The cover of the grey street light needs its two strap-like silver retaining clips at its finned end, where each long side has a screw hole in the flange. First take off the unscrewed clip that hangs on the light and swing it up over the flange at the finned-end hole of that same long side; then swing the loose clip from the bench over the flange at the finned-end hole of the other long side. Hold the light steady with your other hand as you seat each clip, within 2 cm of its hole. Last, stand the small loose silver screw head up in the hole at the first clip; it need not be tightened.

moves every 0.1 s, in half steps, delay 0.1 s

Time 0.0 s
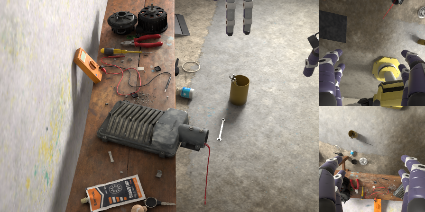C543 R562706589500600500511500401202t529383735i529616735m471616735r471384735e606658692 L608685449500600500489500599202t529617735i529383735m471383735r471617735e686634366

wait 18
R500500498t500501500i500499500m500499500r500501500 L498500502t500499500i500501500m500501500r500499500
R495502491500496500500t500512500i500488500m500488500r500512500 L484504504500496502500t500488500i500512500m500512500r500488500
R488506483500492500500 L465508509502492504500
R481512468500486500500t500510500i500489500m500489500r500511500 L438516516503486506500t500489500i500511500m500511500r500489500
R476514460500480500500t500506499i500490499m500490499r500510499 L420520520503482508500t500494500i500511500m500511500r500489500e465502527
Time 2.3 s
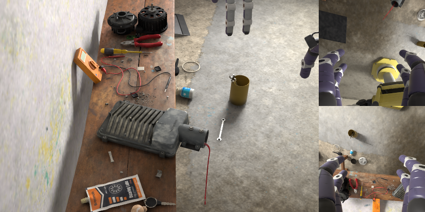C543 R560707587500600500514500401185t529395735i529605735m471605735r471395735e604658689 L604686450498600501485499599185t529605735i529395735m471395735r471605735e682635368

R472516453500478500500t500505500i500489500m500489500r500511500 L409522525505480511500t500495500i500511500m500511500r500489500e463500531
R472516455500480502500t500506500i500489500m500489500r500511500 L411520526505480511500t500495500i500511500m500511500r500489500e467502529
R474516455500480502500t500507500i500489500m500489500r500512500 L411520524507480513500t500493500i500511500m500511500r500489500e469504525
R472518455498480502500t500508500i500489500m500489500r500511500 L411524524507480513500t500492500i500511500m500511500r500489500
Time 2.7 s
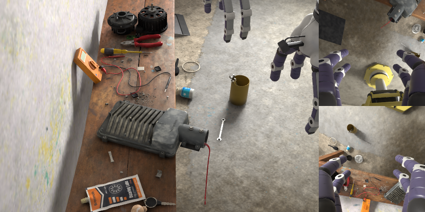C543 R555710578501600501530501404165t529402735i529593735m471592735r471408735e598657680 L585690455494600503471495596165t529598735i529407735m471407735r471593735e674635376

R472518453498480502500t500508500i500489500m500489500r500511500 L409524523507480515500t500492500i500511500m500511500r500489500
R472516455498480504500t500509500i500489500m500489500r500511500e481498466 L411522524507480515500t500492500i500511500m500511500r500489500
R472516453498480504500t500509500i500489500m500489500r500512500 L409524525507480515500t500492500i500511500m500511500r500489500
R472518455498480502500t500509500i500489500m500489500r500512500 L409526523507480513500t500491500i500511500m500511500r500489500
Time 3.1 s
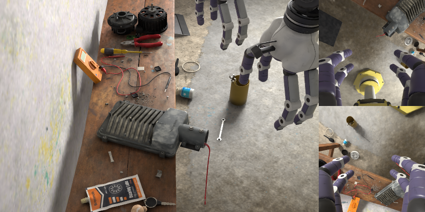C543 R549713569501600501542500409144t529411735i529581735m471581735r471420735e594657674 L569694460488599506459490591145t529589735i529419735m471419735r471581735e667637381

R474520457498480502500t500509500i500488500m500488500r500512500 L411526524507480513500t500491500i500511500m500511500r500488500e469510529
R472518455498480504500t500510500i500488500m500488500r500512500 L411524524509480515500t500490500i500512500m500512500r500488500
R474520455498480504500t500510500i500488500m500488500r500512500 L413524524509480515500t500490500i500512500m500512500r500488500
R472520455498482504500t500510500i500488500m500488500r500512500 L411528524509482515500t500490500i500512500m500512500r500488500
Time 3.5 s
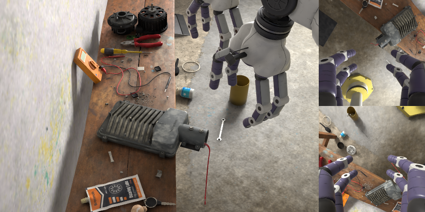C543 R544717560501600501556500417118t529423735i529567735m471567735r471434735e589658665 L550699465482598508447483583120t529578735i529432735m471432735r471567735e658640389

R472524457500482502500t500510500i500488500m500488500r500512500e484504462 L411530524509482513500t500491500i500512500m500512500r500488500
R474520455500480502500t500511500i500488498m500488498r500512496 L411526524509480513500t500489499i500512498m500512498r500488498
R474520455498480502500t500512500i500488490m500488490r500512488 L411528524509480513500t500489500i500512491m500512491r500488491e469518535
R474524457498480504500t500512500i500488484m500488484r500511484 L411530526511482513500t500488500i500512485m500512485r500488485
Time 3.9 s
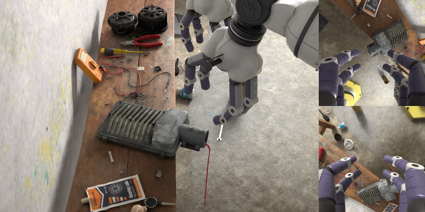C543 R538721551501600501567500426091t529436735i529552734m471552734r471449734e584659656 L531705470475596511437475574093t529565735i529447734m471447734r471553734e649645398

R472524457498482504500t500512499i500488479m500488479r500512481 L409532523511482513500t500488500i500513478m500513478r500487478
R474524455498480504500t500512491i500489485m500489485r500511487 L411534524511480513500t500488493i500511484m500511484r500489484
R474526459500482502500t500512484i500490492m500490492r500510493 L413536524509480513500t500488486i500510491m500510491r500490491
R476524458500482504500t500511480i500491498m500491498r500509498 L411534526511480515500t500489481i500509498m500509498r500491498
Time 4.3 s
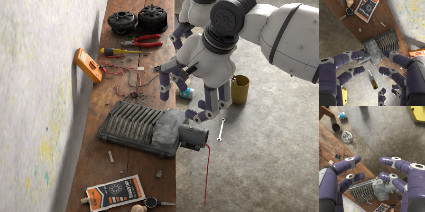C543 R532727540501600500578499438055t529454730i529534712m471534712r471466712e579663644 L511713476468594514428467561056t529547731i529466711m471466711r471534711e639654410

R476528460498482504500t500511484i500489499m500489499r500506499e489508467 L413536524511482513500t500488483i500511500m500512500r500489500
R476528460498482504500t500509491i500495499m500495499r500506499 L414542522511482513500t500490489i500505500m500505500r500495500
R476532461498482502500t500508497i500495500m500495500r500506500 L416544522509482513500t500492495i500505500m500505500r500495500
R476532460498482502500t500507499 L416546522511482513500t500493499i500503500
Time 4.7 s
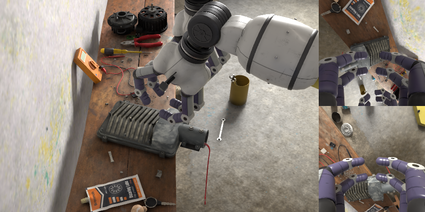C543 R527731533501600501585499447032t529467711i529524710m471524710r471474711e577665638 L495719480463591516424460550033t529534712i529475711m471476711r471525711e633661419

R475536463498484504500t500506500r500503500 L418550522511482511500t500493500
R479536466500484504500t500505500 L422550521509484511500t500495500
R485532472500488504500t500505500i500499500m500499500 L436546518507486511500t500495500m500501500r500499500
R488526479498492504500t500500499i500497499m500497499r500502499 L449540513505488511500t500499499i500502499m500503499r500497499
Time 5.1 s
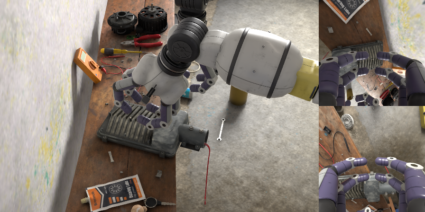C543 R522739525501600500591499459022t529474711i529522711m471522711r471478711e574669629 L479729485458589519420453538022t529526711i529478711m471478711r471522711e625673434

R491516487498494504500t500502498i500494497m500494497r500505497e499500494 L465526509t500497498i500506497m500506497r500494497
R495510491t500501500i500501500m500501500r500499500e500496496 L477516506501496506500t500498500i500499500m500499500r500501500
Rt500502501i500502501m500502501r500498501e500498500 L490508501i500498501m500498501r500502501
R500502502 L494502499500498504500
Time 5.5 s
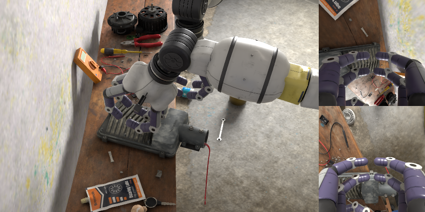C543 R520743522500600500593500463017t529477710i529520709m471520709r471480709e573671626 L471736487453586519420450531016t529522710i529480709m471480709r471520709e623680441

hold
hold
hold
hold
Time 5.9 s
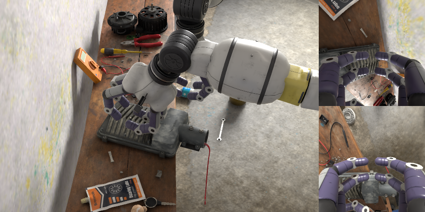C543 R520743522500600500593500463018t529478711i529522711m471522711r471478711e573671627 L470736487452586519420449531018t529522711i529478711m471478711r471522711e623680439

hold
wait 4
R498506496 L500506498
R495514489 L498514496
R491524485500498500500 L497524494
